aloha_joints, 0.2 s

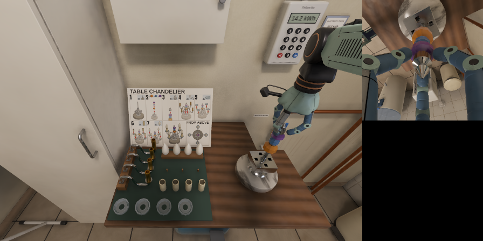R joints 17 4 89 3 77 39, 420 -120 286, 0 0 -100, 55 -83 1, 33, tips 0 -25 147, 21 12 147, -21 12 147. Torso joints 220. Base. Head 0 41. Camera 60 210 636, 75 0 -66, 0 -100 0
[0.293, 0.070, 1.558, 0.048, 1.343, 0.687, 0.23, 0.000, -0.025, 0.147, 0.021, 0.012, 0.147, -0.021, 0.012, 0.147, 0.220, 0.000, 0.000, 0.000, 0.000, 0.716]

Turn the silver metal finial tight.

[0.294, 0.070, 1.559, 0.051, 1.341, 0.206, 0.24, 0.000, -0.024, 0.147, 0.021, 0.012, 0.146, -0.021, 0.012, 0.147, 0.220, 0.000, 0.000, 0.000, -0.001, 0.716]
